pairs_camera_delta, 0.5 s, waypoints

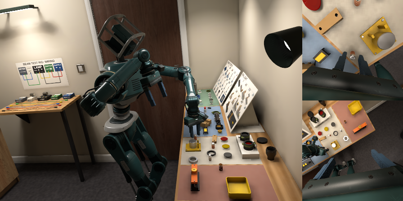R 36 -8 1078, 38 91 18, -47 36 -81, 110. L 261 201 1377, 13 93 33, -89 26 -37, 36. Base. Camera 723, -14 -93 -34

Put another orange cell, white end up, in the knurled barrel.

R: position x=+1 y=+0 z=+0 | L: position x=+0 y=+0 z=+0 rotation rx=+0.4 ry=+0.6 rz=-0.2 grip=-27 | base forward=+0 left=+0 turn_left=+0.0
